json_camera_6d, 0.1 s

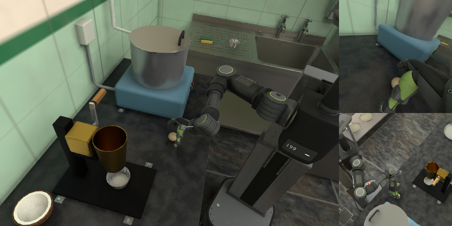R 14 93 942, -51 69 52, -19 -68 71, 83, tips 16 -11 108, 25 110 104, 6 111 109, -11 111 105, -31 105 85. Camera 781, 9 -72 -69
{"arm": {"position": [0.014, 0.093, 0.942], "rotation": [-0.840, -0.260, -0.475, -0.191, -0.678, 0.710], "gripper": 0.083, "thumb": [0.016, -0.011, 0.108], "index": [0.025, 0.110, 0.104], "middle": [0.006, 0.111, 0.109], "ring": [-0.011, 0.111, 0.105], "little": [-0.031, 0.105, 0.085]}}

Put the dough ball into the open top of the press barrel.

{"arm": {"position": [0.038, 0.078, 0.966], "rotation": [-0.871, -0.273, -0.408, -0.118, -0.691, 0.714], "gripper": 0.083, "thumb": [0.016, -0.012, 0.108], "index": [0.025, 0.110, 0.104], "middle": [0.006, 0.111, 0.109], "ring": [-0.011, 0.111, 0.104], "little": [-0.031, 0.106, 0.085]}}
